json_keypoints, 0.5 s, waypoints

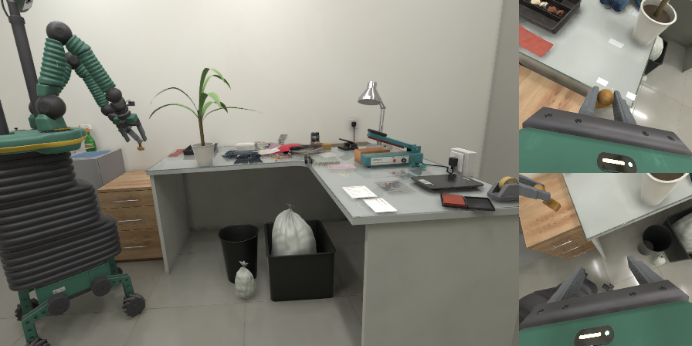R 416 -153 983, 36 29 -89, 64 -77 1, 90. L 534 139 931, 54 -27 -80, -44 -90 1, 30. Base. Camera -118 -1786 1174, 63 73 -26, 75 -66 -6
{"right": {"points": [372.5, -188.3, 1089.2, 380.2, -110.8, 982.5, 450.8, -195.5, 983.1]}, "left": {"points": [469.3, 171.2, 1027.2, 523.0, 116.4, 931.5, 544.9, 161.7, 931.1]}, "base": [0.0, 0.0, 0.000]}

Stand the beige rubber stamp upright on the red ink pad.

{"right": {"points": [368.4, -196.7, 1089.4, 376.5, -118.4, 983.4, 447.2, -203.1, 983.6]}, "left": {"points": [465.5, 163.6, 1030.8, 520.9, 112.4, 935.0, 540.3, 152.5, 935.1]}, "base": [-83.4, -73.1, -0.225]}
